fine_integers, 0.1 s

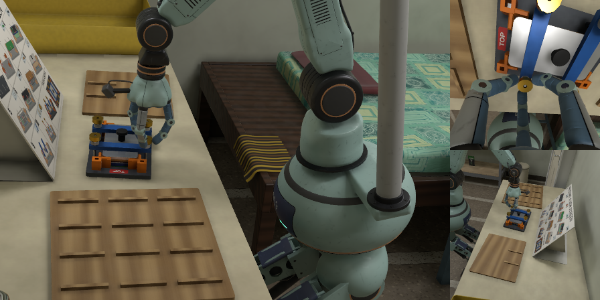R 364 -23 69, 0 0 -100, -44 -90 0, 25, tips 0 -21 146, 17 11 147, -19 5 146. Base. Camera 606 1414 837, -25 -85 -47, -97 23 11
36414,-2342,6935,30579,-7071,69,2464,0,-2072,14636,1734,1135,14678,-1888,495,14584,0,0,0

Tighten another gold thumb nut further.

36416,-2352,6919,30577,-7084,62,3050,0,-2414,14648,2043,1291,14687,-2116,628,14498,-4,1,1
